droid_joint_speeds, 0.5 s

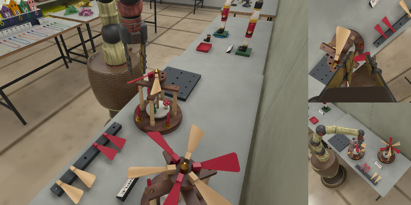R joints 40 2 21 88 1 73 3, 434 -327 350, -4 5 -100, -68 -74 -1, 34. Torso joints 194. Base. Camera 814 -846 726, -38 65 -66, 87 48 -3

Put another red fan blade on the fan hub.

[0.40, 0.10, 0.04, -0.04, -0.06, -0.11, -0.97, 0.74, 0.000, 0.000, 0.000, 0.000]
